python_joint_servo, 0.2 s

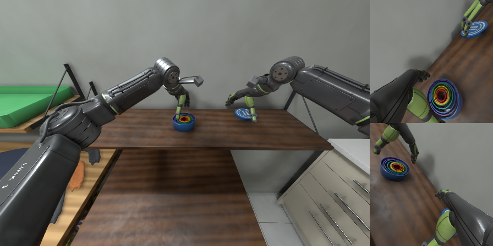R joints 106 49 -86 84 91 -71 14, 582 -238 1166, -1 1 -100, 92 40 -1, 96, tips 15 -31 112, 21 124 112, 4 125 113, -13 125 110, -29 121 88. L joints 97 14 -73 68 68 -79 36, 620 8 1156, -1 0 -100, -95 32 1, 96, tips 15 17 120, 21 -111 122, 4 -111 122, -13 -112 119, -28 -109 99. Torso joints 457. Base. Head 0 35. Camera 113 -2 1443, 82 0 -58, 0 -100 0
right.servo_j([1.844, 0.858, -1.501, 1.474, 1.588, -1.234, 0.236])
right.gripper.move(0.096)
right.move_thumb(0.015, -0.031, 0.112)
right.move_index(0.021, 0.124, 0.112)
right.move_middle(0.004, 0.125, 0.113)
right.move_ring(-0.013, 0.125, 0.110)
right.move_little(-0.029, 0.121, 0.088)
left.servo_j([1.685, 0.237, -1.279, 1.194, 1.184, -1.380, 0.621])
left.gripper.move(0.096)
left.move_thumb(0.015, 0.017, 0.120)
left.move_index(0.021, -0.111, 0.122)
left.move_middle(0.004, -0.111, 0.122)
left.move_ring(-0.013, -0.112, 0.119)
left.move_little(-0.028, -0.109, 0.099)
torso.move(0.457)
base.move(0.000, 0.000, 0.000)
head.move(0.001, 0.611)

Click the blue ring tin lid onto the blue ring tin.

right.servo_j([1.850, 0.852, -1.515, 1.467, 1.537, -1.237, 0.341])
right.move_index(0.021, 0.123, 0.113)
right.move_middle(0.004, 0.124, 0.113)
right.move_ring(-0.012, 0.125, 0.109)
left.servo_j([1.685, 0.266, -1.273, 1.224, 1.186, -1.392, 0.627])
left.move_middle(0.004, -0.112, 0.122)
left.move_ring(-0.013, -0.111, 0.119)
head.move(0.001, 0.613)
